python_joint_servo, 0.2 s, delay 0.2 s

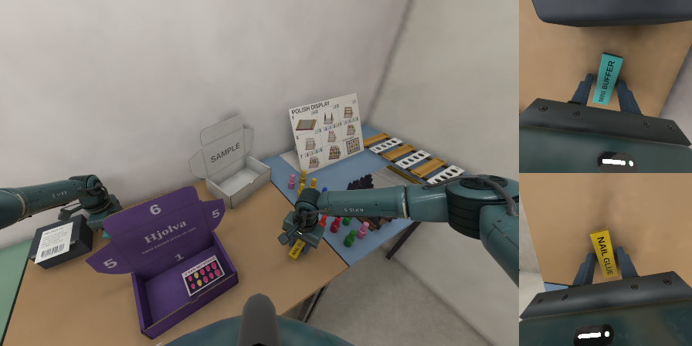R joints 75 27 -111 84 -103 62 99, 461 -127 835, 1 0 -100, 58 81 0, 39. L joints 74 44 -117 41 -66 57 -83, 523 486 834, 0 -1 -100, 97 26 0, 44. Torso joints 497. Base. Head 0 40. Camera 114 0 1434, 77 0 -64, 0 -100 0
right.servo_j([1.301, 0.467, -1.929, 1.468, -1.795, 1.074, 1.724])
right.gripper.move(0.039)
left.servo_j([1.296, 0.776, -2.050, 0.714, -1.150, 0.993, -1.451])
left.gripper.move(0.044)
torso.move(0.497)
base.move(0.000, 0.000, 0.000)
head.move(-0.002, 0.699)

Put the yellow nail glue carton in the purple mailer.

right.gripper.move(0.033)
left.gripper.move(0.038)
